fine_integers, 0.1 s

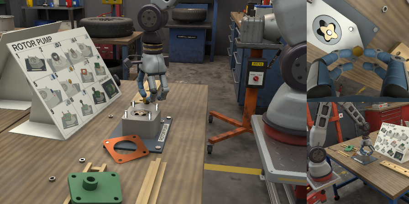R 720 -58 76, 1 0 -100, 56 -83 1, 26, tips 18 -21 131, 18 20 130, -18 19 130, -18 -19 130. Base. Camera 554 849 405, 16 -92 -34, -98 -18 1
72043,-5828,7607,29988,9088,166,2564,1835,-2117,13057,1842,2046,13038,-1842,1918,13011,-1842,-1948,13034,0,0,0

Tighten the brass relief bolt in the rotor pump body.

72780,-6444,7606,26428,16902,215,2455,1836,-2027,13039,1842,2064,13005,-1842,2033,13057,-1842,-1970,13003,-1,0,0
